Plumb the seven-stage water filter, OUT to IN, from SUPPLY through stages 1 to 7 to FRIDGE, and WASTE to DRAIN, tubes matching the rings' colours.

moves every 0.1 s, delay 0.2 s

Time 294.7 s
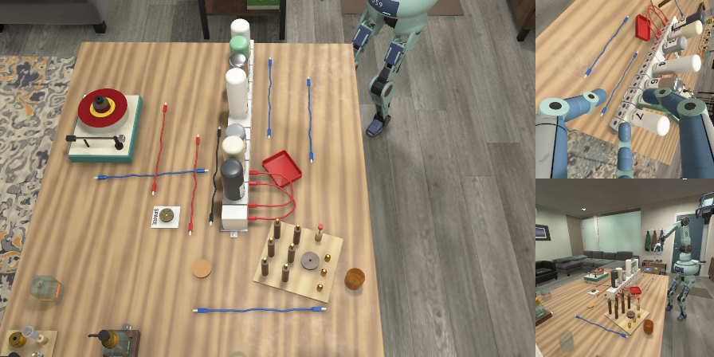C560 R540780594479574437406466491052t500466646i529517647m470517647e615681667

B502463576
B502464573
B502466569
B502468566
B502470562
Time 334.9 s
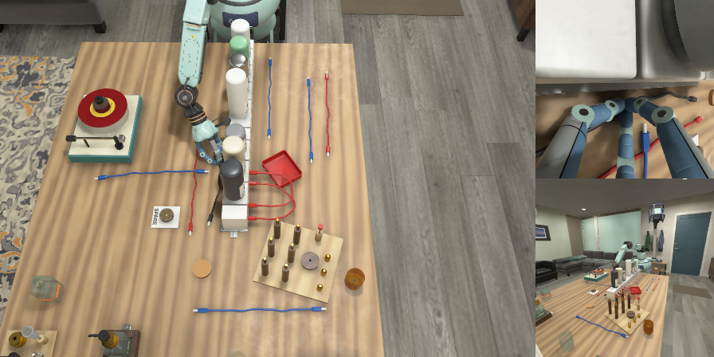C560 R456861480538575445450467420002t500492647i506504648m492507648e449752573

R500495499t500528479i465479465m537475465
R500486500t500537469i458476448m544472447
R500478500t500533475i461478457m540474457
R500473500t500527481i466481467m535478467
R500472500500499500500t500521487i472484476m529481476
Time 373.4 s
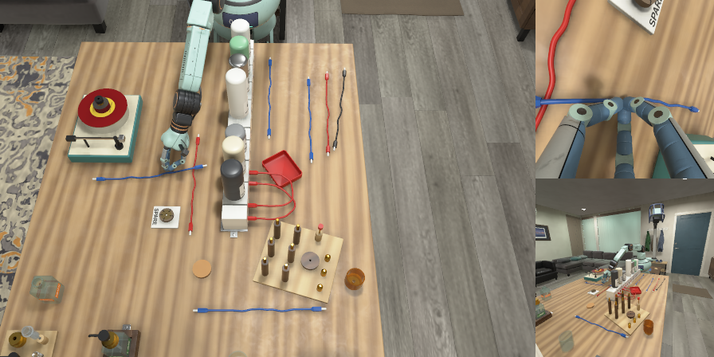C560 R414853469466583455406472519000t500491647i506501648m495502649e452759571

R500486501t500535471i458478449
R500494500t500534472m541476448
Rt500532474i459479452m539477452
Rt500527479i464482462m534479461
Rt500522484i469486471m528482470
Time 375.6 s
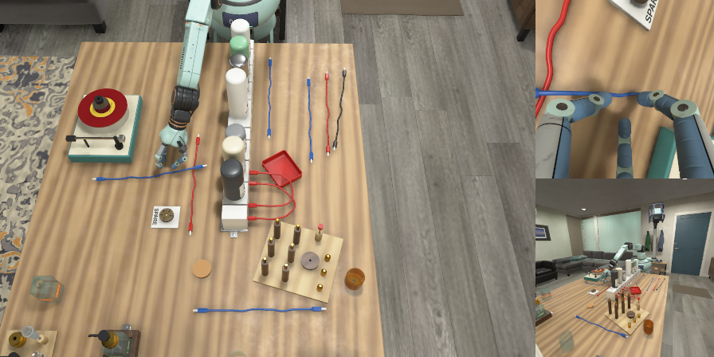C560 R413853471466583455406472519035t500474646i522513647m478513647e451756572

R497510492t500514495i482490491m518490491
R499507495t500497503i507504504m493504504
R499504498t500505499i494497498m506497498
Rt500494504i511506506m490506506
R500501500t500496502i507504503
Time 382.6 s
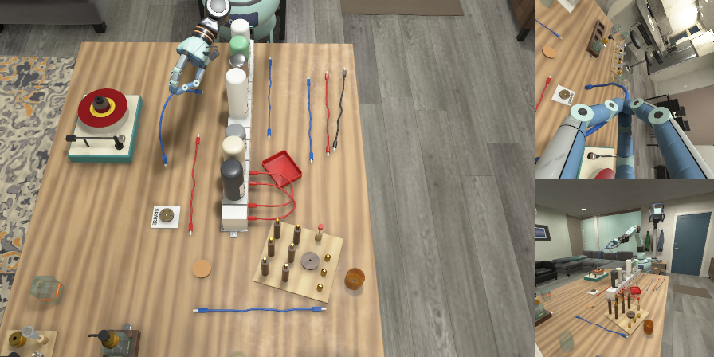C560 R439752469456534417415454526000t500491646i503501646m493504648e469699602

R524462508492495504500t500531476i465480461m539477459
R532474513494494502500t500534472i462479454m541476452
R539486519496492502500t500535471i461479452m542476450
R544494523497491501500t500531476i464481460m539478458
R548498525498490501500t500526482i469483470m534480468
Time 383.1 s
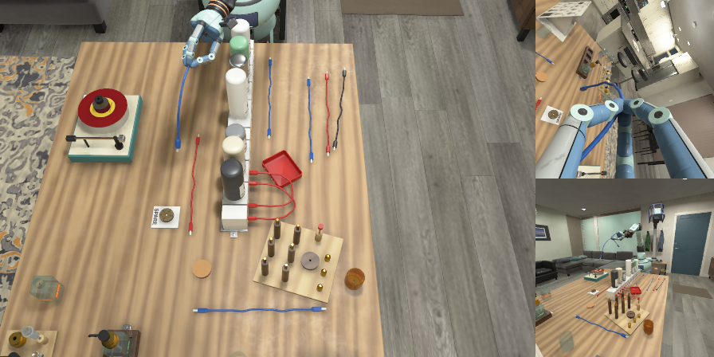C560 R453731474462519410416452525000t500492646i503501646m494503647e473692612

R548500525499490501500
R548501525499490500500t500530478i466481464m537479462
R549501526498489500500t500533475i463480458m540477456
R548501526498489500500t500535471i461479452m542476450
R548501526499490500500
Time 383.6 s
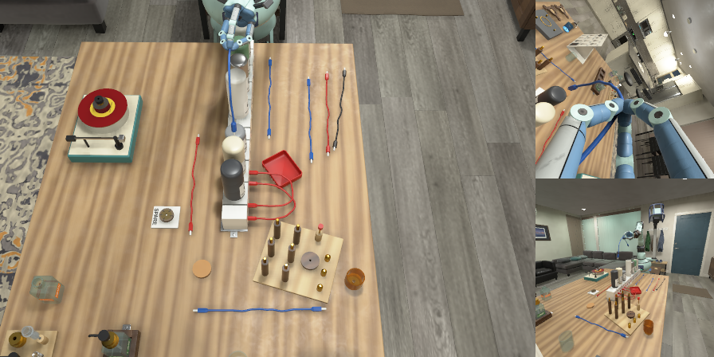C560 R479730488479516403414451511000t500492646i503501646m494503647e476685625

R548500525499490500500
R548500524499490500500
R548500525498490500500
R549500525498489500500
R548500525498489501500t500532475i463480458m540477456
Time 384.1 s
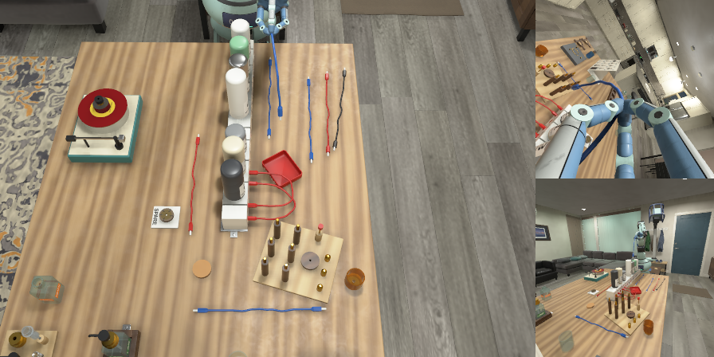C560 R506730502497513401413451496000t500492646i503501646m494503647e478682635

R548501525499489500500t500535471i461479452m542476450
R547501525499490500500
R546503524499490500500
R541507523500489500500
R528518518504490501500
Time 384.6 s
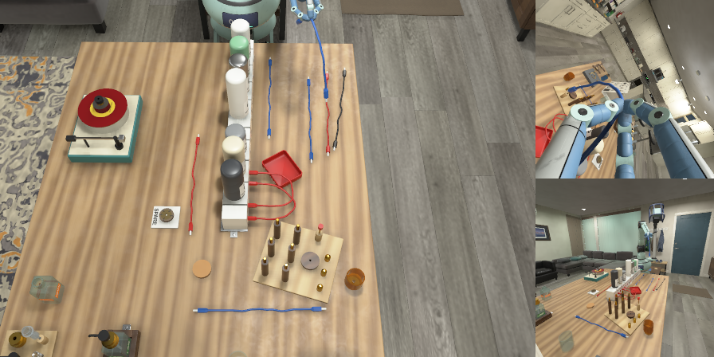C560 R532730516516510402415450481000t500492646i503501646m494503647e479681639

R514528513508491502500
R501540509512492504500t500533474i463479456m541477454
R492548506514492505500t500534473i462479455m541477453
R488552504515493506500t500535471i461479452m542476450
R487552504516493506500
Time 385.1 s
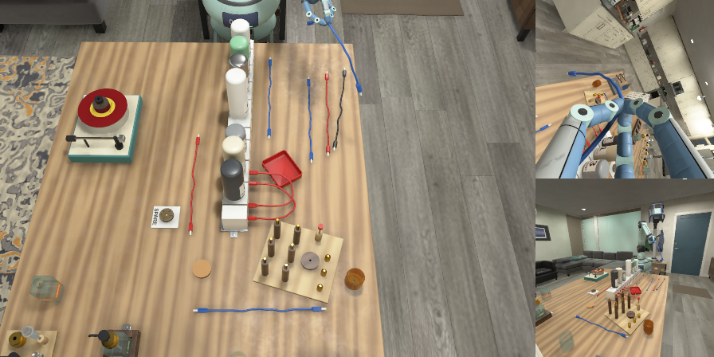C560 R542746524531523408422451461000t500492646i503501646m494503647e480681639

R486553504516493507500
R486552504516493507500
R487552504515493507500
R488551504514493508500
R489547504513494508500t500533473i463479456m541477454
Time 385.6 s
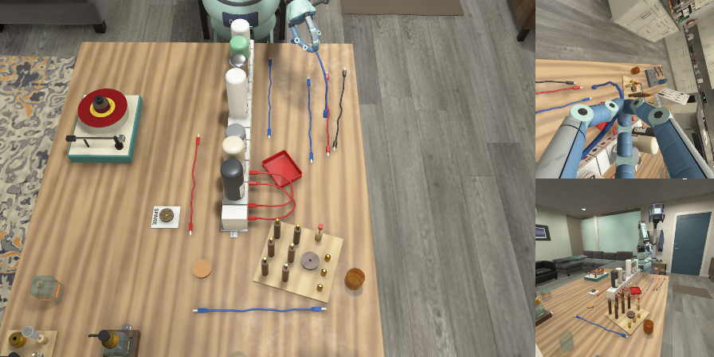C560 R535775527538552423434457438000t500492646i503501646m494503647e481683633

R491537503511495506500t500529479i467482465m537479463
R494525502508496504500t500531476i465481461m539478459
R497514501504498503500t500527481i469483469m535480467
R499506501t500521487i475486478m529484476
Rt500518489i479489482m525486481
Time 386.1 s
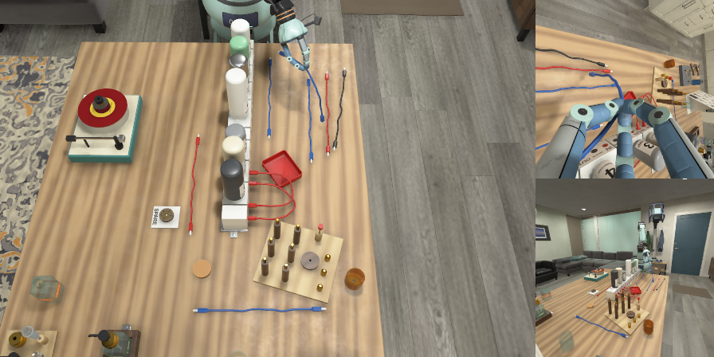C560 R530795529538569439445464425000t500492646i503501646m494503647e483687622

R500500500
Rt500518489i478488483
hold
hold
hold
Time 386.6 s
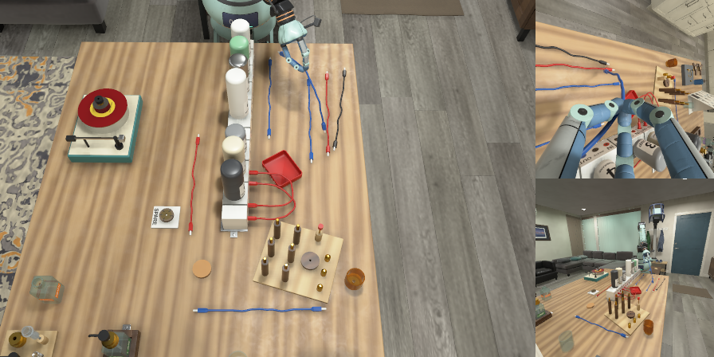C560 R530796529537570439445464425000t500491646i503501646m493503647e483688621

hold
hold
hold
hold
hold
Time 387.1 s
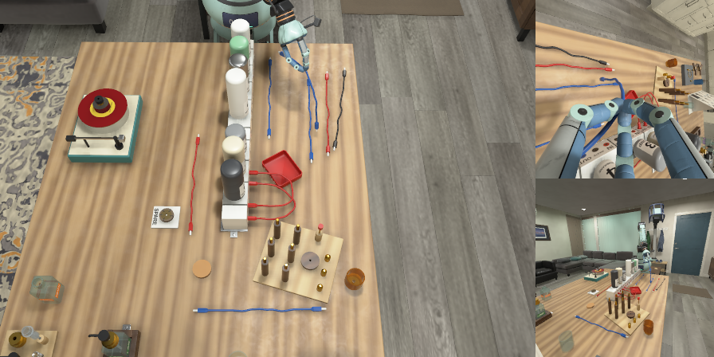C560 R530796529537570439445464425000t500491646i503501646m493503647e483688621

hold
hold
hold
hold
hold
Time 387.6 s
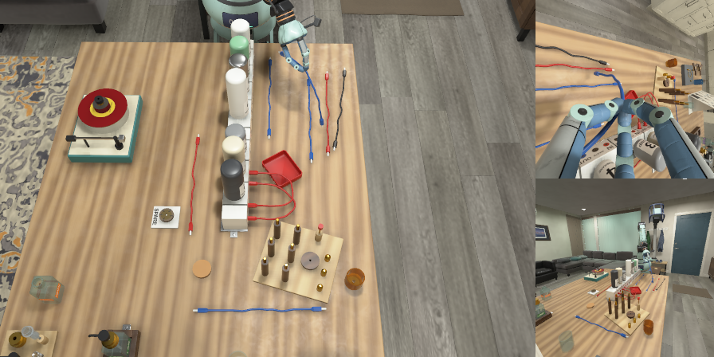C560 R530796529537570439445464425000t500491646i503501646m493503647e483688621

hold
hold
hold
hold
hold
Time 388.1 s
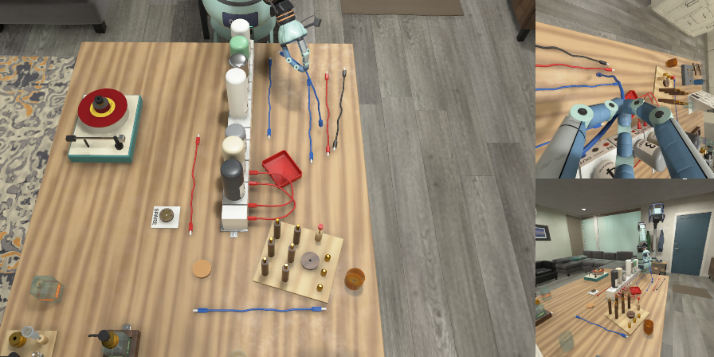C560 R530796529537570439445464425000t500491646i503501646m493503647e483688621

hold
hold
hold
hold
hold
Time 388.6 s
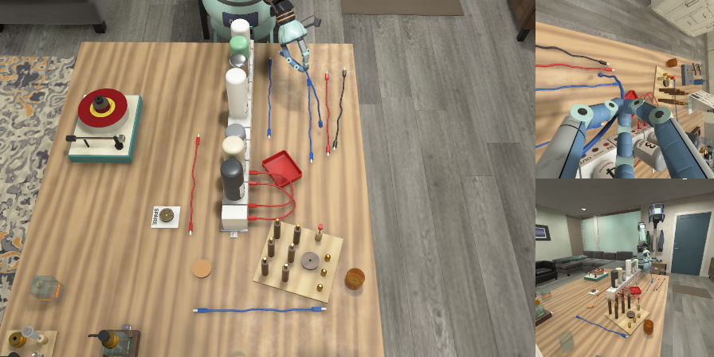C560 R530796529537570439445464425000t500491646i503501646m493503647e483688621

hold
hold
R500499500500502500500
R500498500500505500500
R500497500500508500500
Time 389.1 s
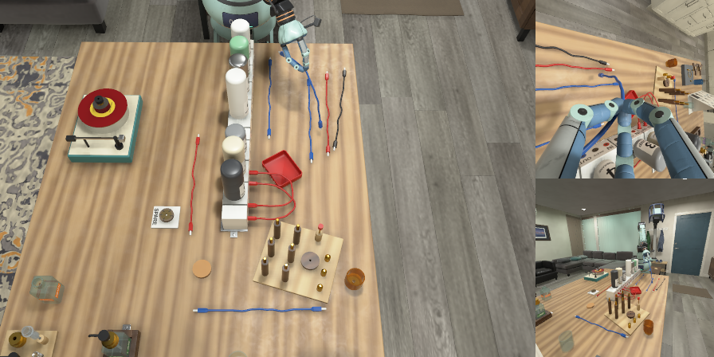C560 R530796529537570439445464425000t500491646i503501646m493503647e483688621

R501497500500509500500
R500497500500510500500
R500497500500512499500
R500498501500513500500
R499499501500514500500
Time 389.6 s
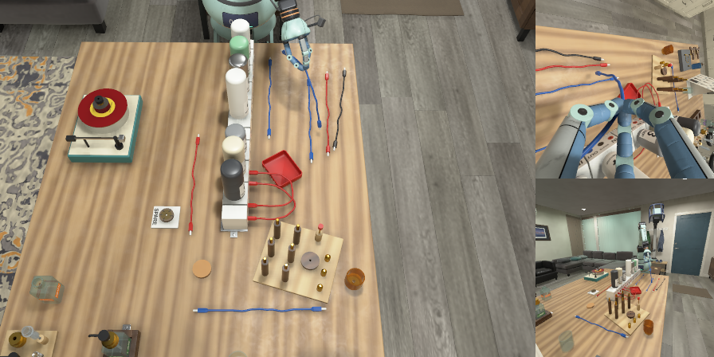C560 R530795529527570434434464434000t500491646i503501646m493503647e484687623

R499501501500516500500
R500503500500520500500
R500506501501523500500
R500510502501522500500
R500512501500518500500
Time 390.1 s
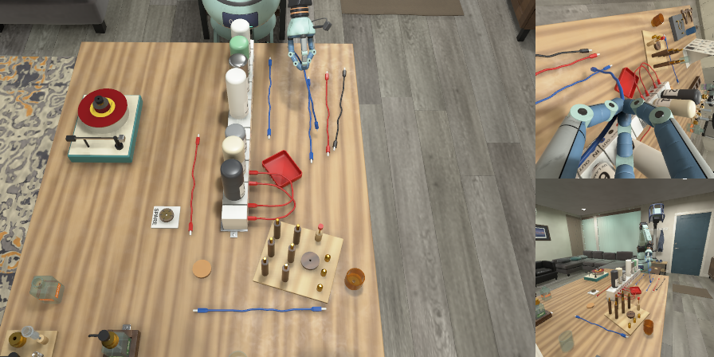C560 R529795529506570429417464458000t500491646i503501646m493503647e489688623

R500514501500513500500
R500513501500508500500
R500513501
R500514500
R500514500
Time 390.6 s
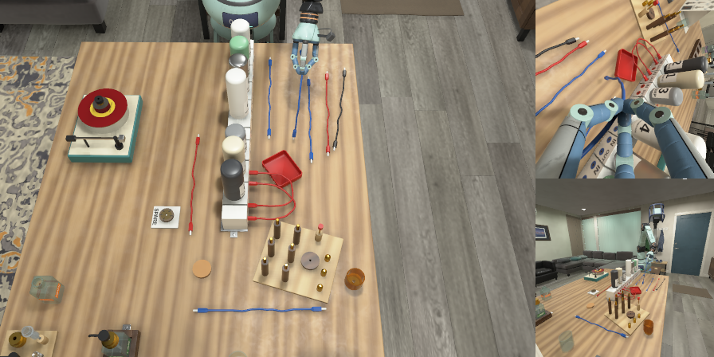C560 R529802530487570430409464480000t500491646i503501646m493503647e497693618

R500514500
R500514500
R500514501
R500514501
R500514502
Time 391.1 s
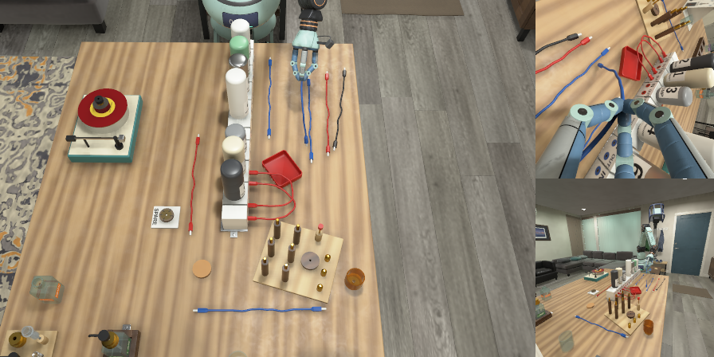C560 R529809530487570430409464480000t500491646i503501646m493503647e500696614

R500517505502500499500
R500518508504500499500
R500520511506500499500
R501523514507500498500
R501524516508501498500
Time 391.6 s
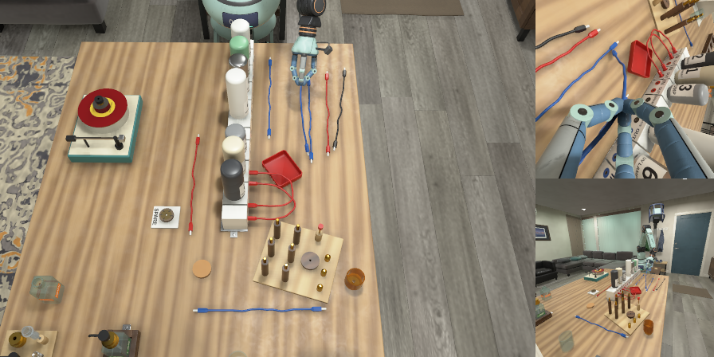C560 R529818532488573433409465479000t500491646i503501646m493503647e503700610

R500524517508501498500
R500524517507500498500
R500524517505500499500
R501523518503500499500
R502523519502500499500
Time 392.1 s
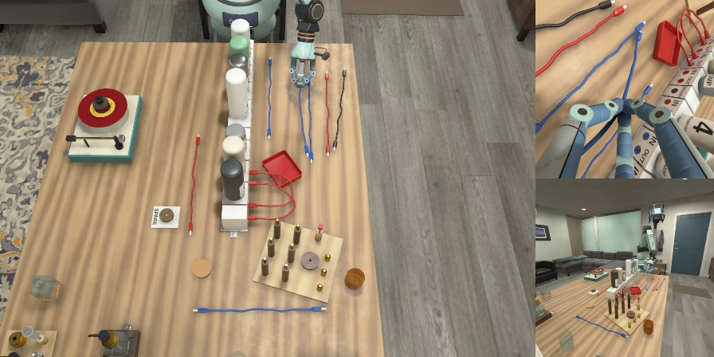C560 R529832542490582443407472475000t500491646i503501646m493503647e505703607

R501523519
R501522519
R501523519
R501523519
R501522519
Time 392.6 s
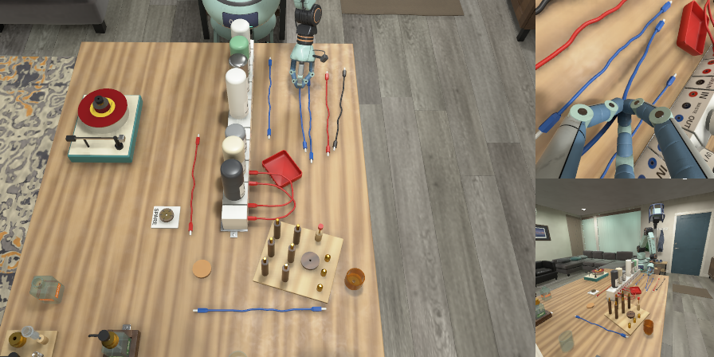C560 R530844552491583445407473475000t500491646i503501646m493503647e511709604

R501521518
R501520517
R501519517
R501516516
R501513513
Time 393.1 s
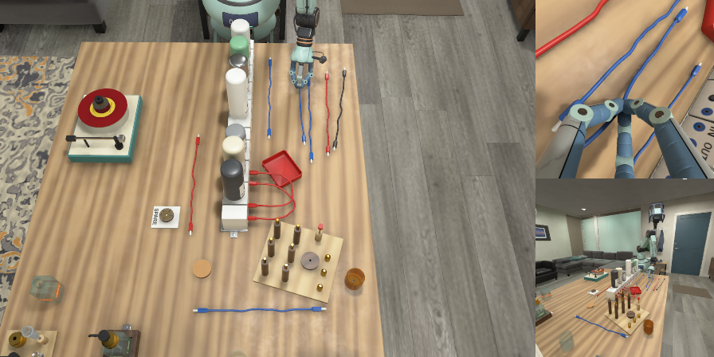C560 R530856562490583445407473475000t500491646i503501646m493503648e519717602

R501509508
R500506505
hold
Rt500520488i476487480m527484478
Rt500523485i472485475m531482473
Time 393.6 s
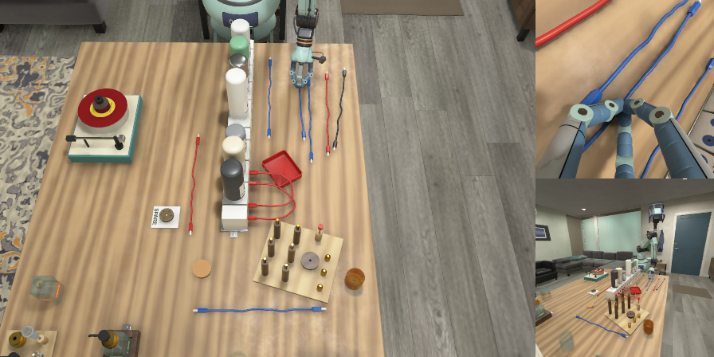C560 R530861567490583445407473475000t500491646i503501646m494504648e524722602

Rt500527481i469483469m535480467
Rt500530478i465481464m538478461
R500500500t500533474i463479457m540477455
Ri463479458
hold
Rt500532475
R500500500500500500500m540477456
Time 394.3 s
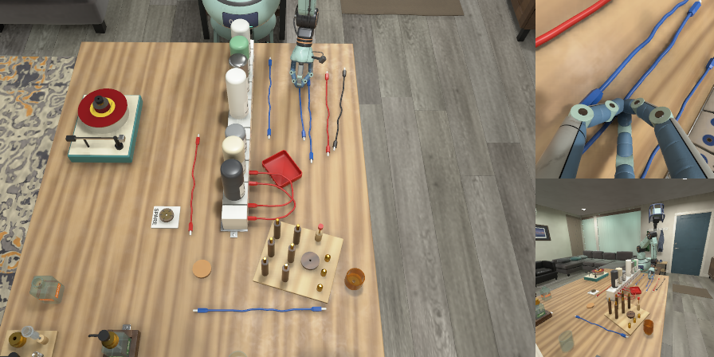C560 R530861567490583445407473475000t500492646i503501646m494503647e524722602

Rt500523482i471484470m532482468
Rt500500495i496499492m507496490
Rt500479500i521513500m482510499
Rt500474502i527517502m476514500
Rt500474503i526516504m474515502
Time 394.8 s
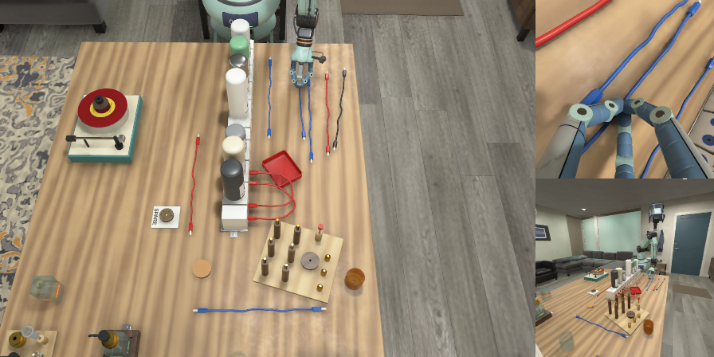C560 R530861567490583445407473475000t500491645i504501645m494503647e524722602

Rt500480503i514509502m484509502
Rt500483502i505503500m488506501
Rt500485503m490504502
Rt500485503m489504502
Rt500485503
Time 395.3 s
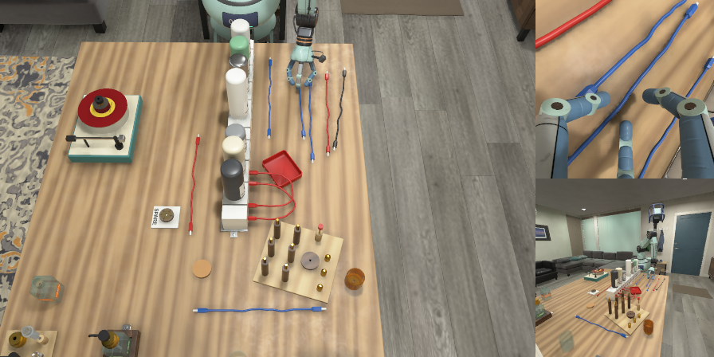C560 R530860567491583444407473475046t500471644i529517647m475516645e524721602

Rt500493502i497498499m497500501
R500502501t500501501i492495498m504495500
R500496501t500507499i486492495m511491497
R500488500500499501500t500510498i485491494m515490495
R498476499498499501500t500497502i506504502m495503502
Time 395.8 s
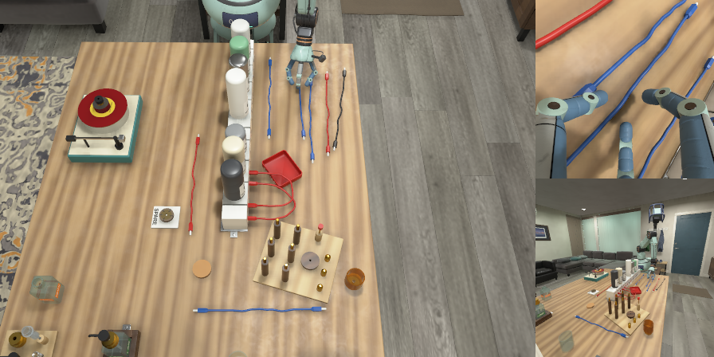C560 R530860567491583445407473475048t500468645i527516646m473517645e524721602

R496466498497498501500
R494456498496498501500t500491503
R494449497495497501500m494503501
R493447497494497501500
R492446497494497501500
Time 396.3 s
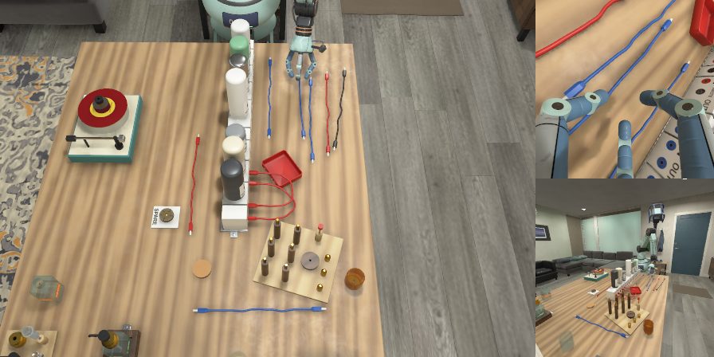C560 R529845566491580441408471473048t500467647i527516646m473516647e517709609

R492446497494497501500
R492446496493497501500
R493447497494497501500
R493446496494497501500
R491447496494497501500
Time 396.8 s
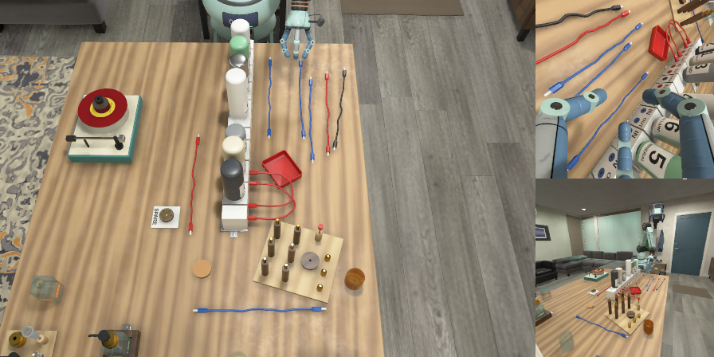C560 R525815564495573432410467471052t500466647i529517647m471517647e499689625

R490451494494497501500
R486456488493498500500
R480465481493499500500
R473475472493500500500
R468485466494501500500
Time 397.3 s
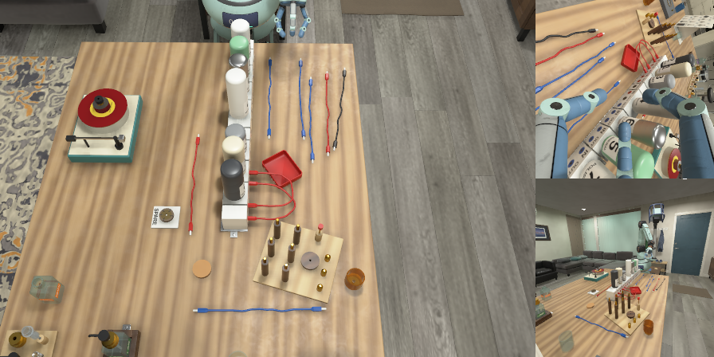C560 R520788561498565424412463470052t500466647i529517647m471517647e478680644

R465489463494501501500
R464491462493501501500
R462493465494501500500
R459495470494501500500
R455497477495501499500
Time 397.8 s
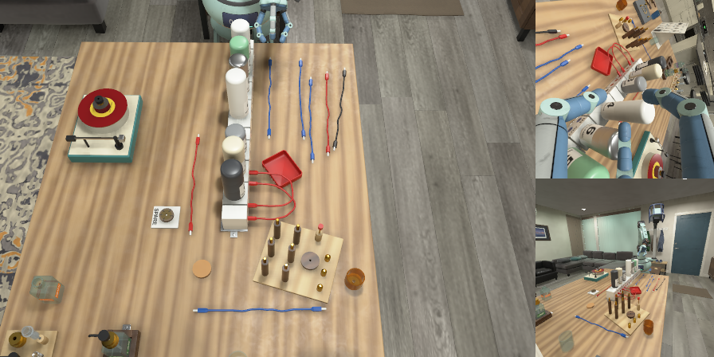C560 R502778542498556417412459475052t500466647i529517647m471517647e474679645

R452501484496501499500
R448504490496501499500
R447505493496500500500
R446505495497500500500
R445506496498500499500
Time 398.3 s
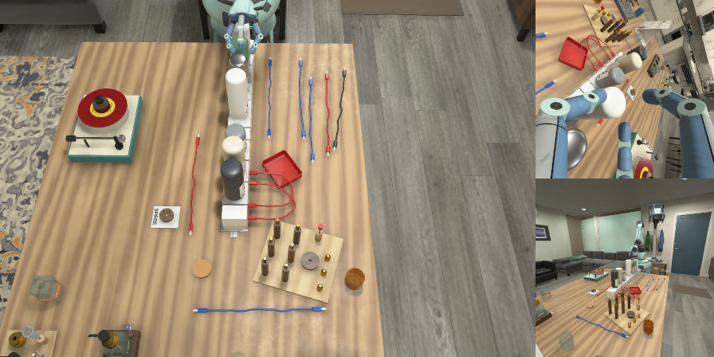C560 R477777530497549413411459480052t500466647i529517647m471517647e473680641

R445506495497500499500
R445506495497500499500
R447505494497500499500
R448506495498500499500
R453510493
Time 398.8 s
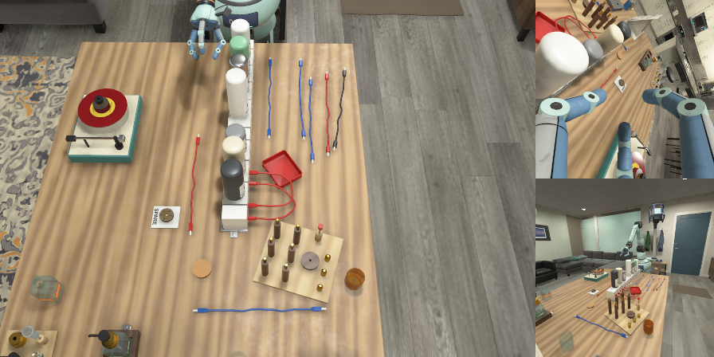C560 R447780528499544410410460482052t500466647i529517647m471517647e466682633

R462516490500499500500
R477525486502498501500
R491535482504497501500
R502542479506496501500
R508545478507495502500
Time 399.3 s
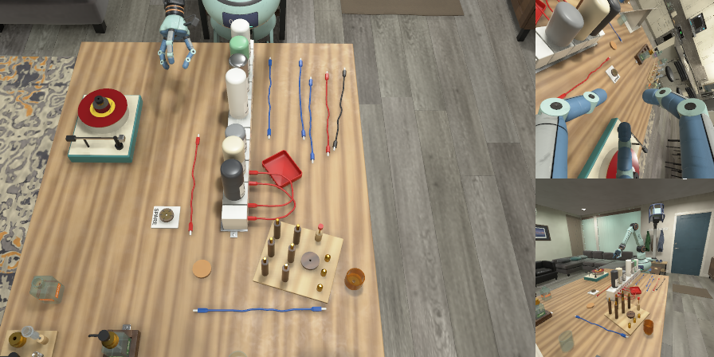C560 R425788523501544410410461480052t500466647i529517647m471517647e453689621

R511548477508495502500
R511548478508496502500
R511547478508495502500
R511547477508495502500
R510547477508495502500
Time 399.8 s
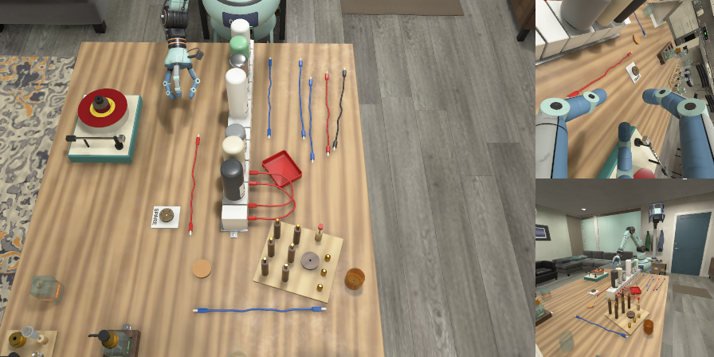C560 R429813511507555417414462467052t500466647i529517647m471517647e447704602

R511548478508495503500
R509543481508495503500
R507541483508495503500
R504533487506496503500
R503526492505497502500
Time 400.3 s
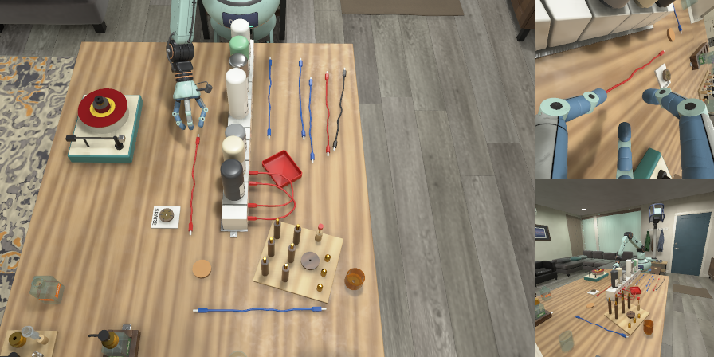C560 R435839499512568428419464453052t500466647i529517647m471517647e446722587

R501517496504497501500
R500510498503498501500
R500504499
hold
hold
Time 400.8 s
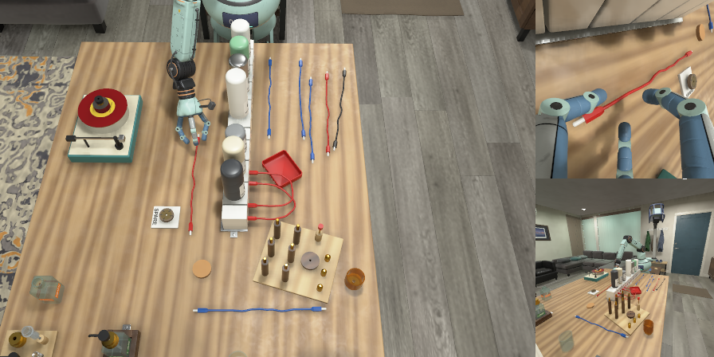C560 R436852495514575435424466445052t500466647i529517647m471517647e445733581

R499502493t500504500i497498500m503498500
R499505485t500507500i495497500m505497500
R499507479t500511497i487492496m513493496
R498507476t500505500i497498500m504498500
R499507475t500505500i497498500m503498500
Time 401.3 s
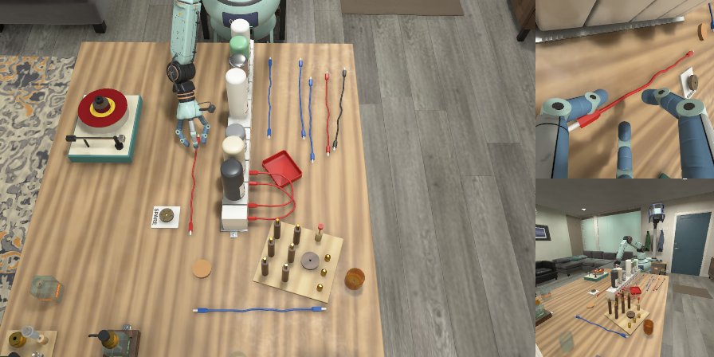C560 R436854492514575435424466445047t500469647i527516647m473516647e445735580

R499508477i499499502m501500502
R499508483t500503500m503499501
R499506490499500499500t500512495i485491493m516491493
R500503496t500501500i499499500m502499500
Ri501501501
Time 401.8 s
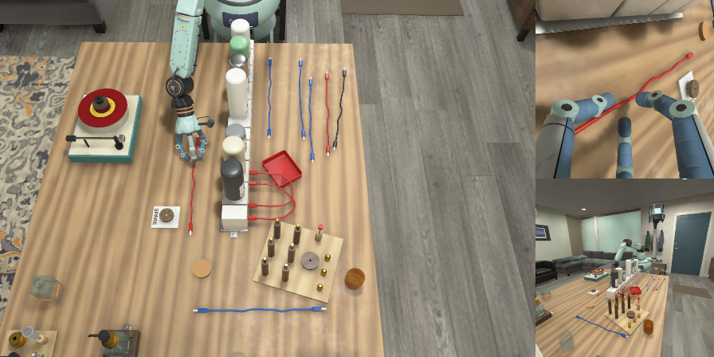C560 R436858480514575435424467444031t500477646i521512647m479512647e445746576

hold
hold
R499501500
R499502500
R500503500
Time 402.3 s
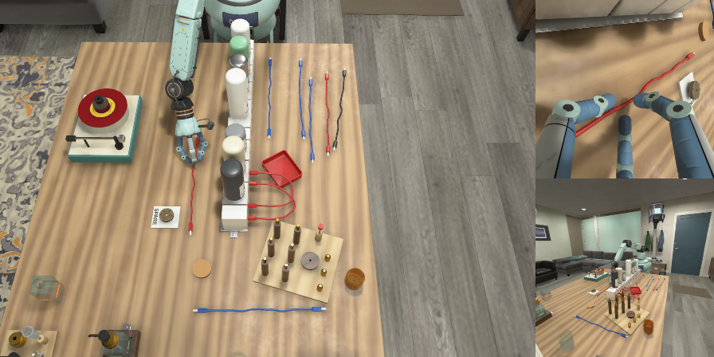C560 R436859479515574435424467445027t500479646i519511647m482511646e445747575

R500503500
R500503500
R500503500
R500502500
R500500500
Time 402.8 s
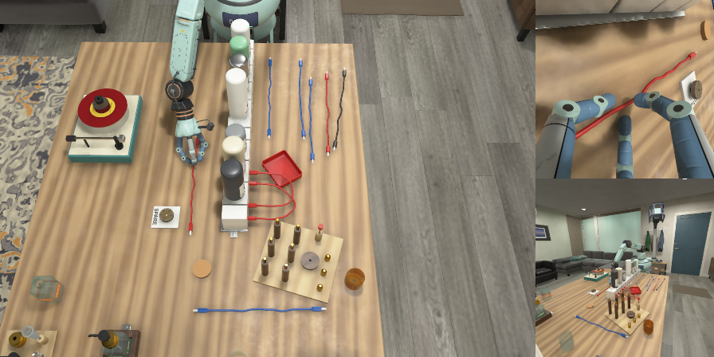C560 R435860479515574435423467445027t500478646i519511647m482511646e445748575

hold
Rt500498501
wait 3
R500501499t500502501i497498500m503498500
R500502499t500504500i495497500m504497500
R500503500t500505500
R500504500t500505500i495497500m504497500
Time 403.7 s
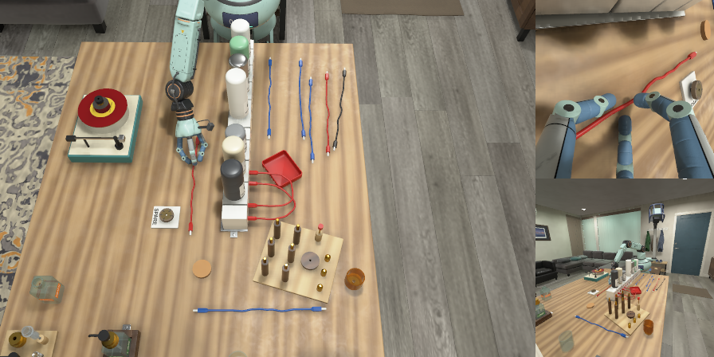C560 R435860479515574435424467445025t500480647i518510647m482510647e445748575

R500504499t500504500i495497500m504498500
R500504499t500504501i495497500m504498500
R500504500t500503501i495497500m504498500
R500504500t500503501i495497500m504497500
Rt500503500i495497499m504497500
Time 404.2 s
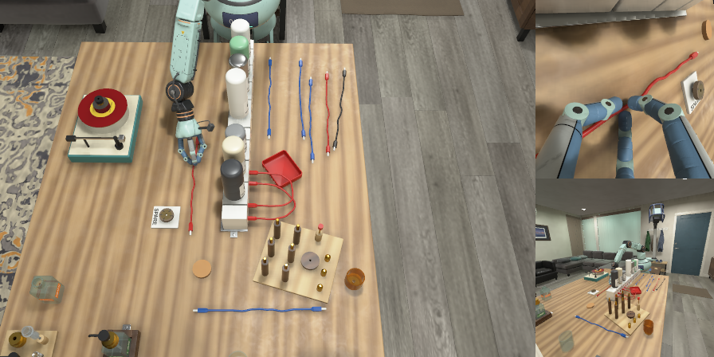C560 R436861479515574435423467445009t500489646i511506647m489507646e445749575

Rt500503500i495497499m504497500
Rt500504501i495497500m504496500
Ri495497500m505496500
R499500499t500505500i494496499m506496499
R500495499t500507499m502497498
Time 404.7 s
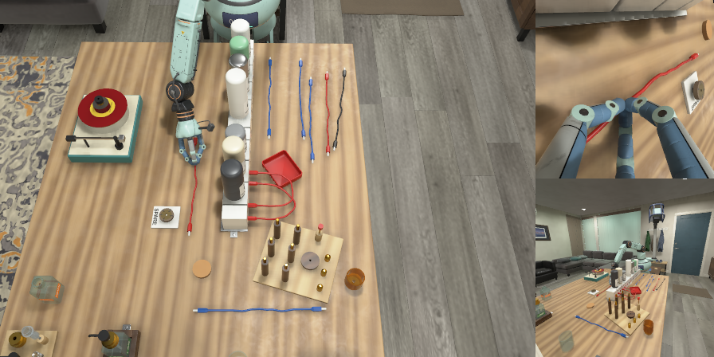C560 R436861479515574434423467445001t500493647i506504648m492506648e445749575

R500486499t500510495i486492492m513491492
R500478500t500523486i472483478m528483479
R500473500t500524484i470482475m529482477
R500471500t500522486i473483477m527483479
R500476500
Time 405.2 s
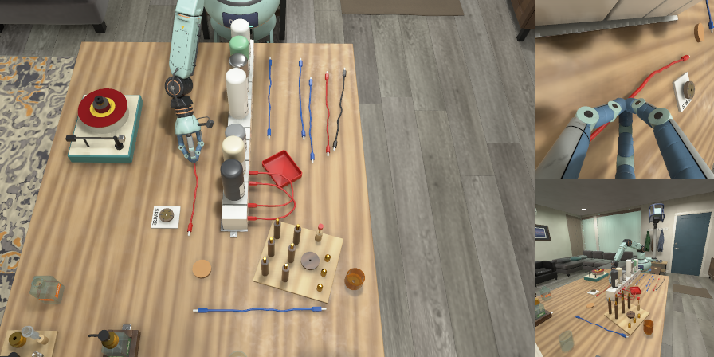C560 R436854479515574435423467445000t500494648i505504649m494505648e445745576

R500482500i473484478
R500491501
hold
hold
hold
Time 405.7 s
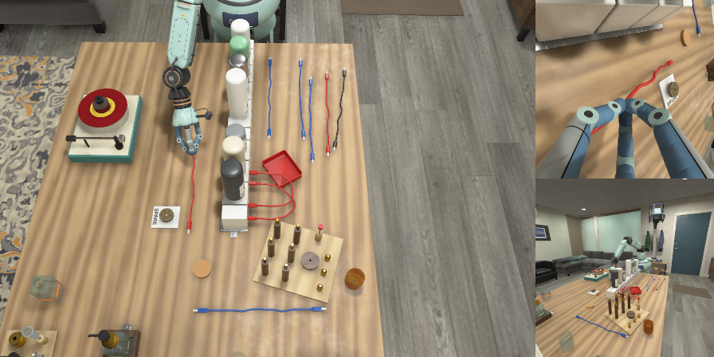C560 R436845479515574435423467445000t500494648i504503649m494505648e446737579

hold
R501495499
R502488497499500500500
R504477495498501499500
R506467494496501499500
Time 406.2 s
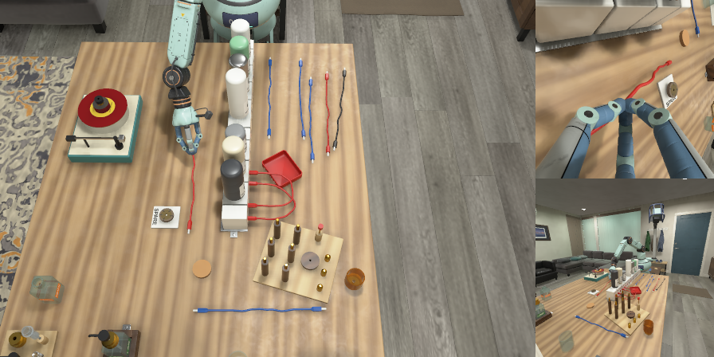C560 R436843479515574434423467445000t500494648i504503649m494505648e447736579

R508456492495500498500
R509450491495500498500
R510447491495501498500
R511449495494501498500
R512451502494501498500
